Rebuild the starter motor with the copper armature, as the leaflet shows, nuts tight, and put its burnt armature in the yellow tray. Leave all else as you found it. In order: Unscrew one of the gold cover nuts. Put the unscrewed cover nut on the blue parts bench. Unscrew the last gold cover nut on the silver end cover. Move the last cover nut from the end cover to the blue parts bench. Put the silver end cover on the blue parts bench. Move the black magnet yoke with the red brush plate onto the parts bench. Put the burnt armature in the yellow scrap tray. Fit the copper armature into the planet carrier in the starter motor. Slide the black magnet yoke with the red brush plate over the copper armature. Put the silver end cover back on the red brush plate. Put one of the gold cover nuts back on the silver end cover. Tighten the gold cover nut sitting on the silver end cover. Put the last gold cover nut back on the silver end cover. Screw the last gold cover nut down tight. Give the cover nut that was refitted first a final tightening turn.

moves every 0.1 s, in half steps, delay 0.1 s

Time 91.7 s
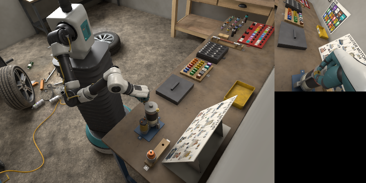C547 R492690411512599503597488523001t515535624i516558625m507545562r490542556l478542551e396684418

hold
R497486501
R497474501
R490458486500504500500
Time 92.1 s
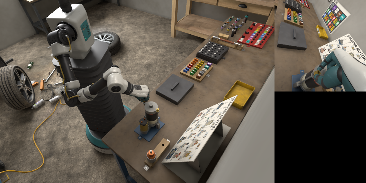C547 R492689410512599503597488523001t515535624i516557625m507545562r490543556l478542551e396683418

R479452463500510500500
R465468435500518500500
R455498417500524500500
R454530412500526500500
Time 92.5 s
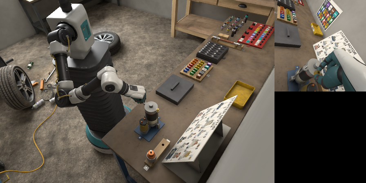C547 R487682400512599502598488513001t515535624i516557625m507545562r490543556l478542551e390675409

R459554418501526498500
R463574428500526500500
R468584438498528499500
R475592449498528499500
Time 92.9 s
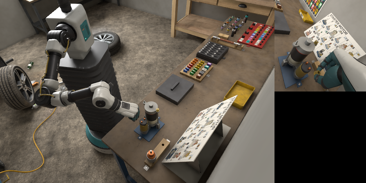C547 R478695383512599500599488494001t515535624i516557625m507545562r490543556l478542551e372662401

R479600457500526500500
R481604462500526500500
R482604466497526501500
R485594471497522501500
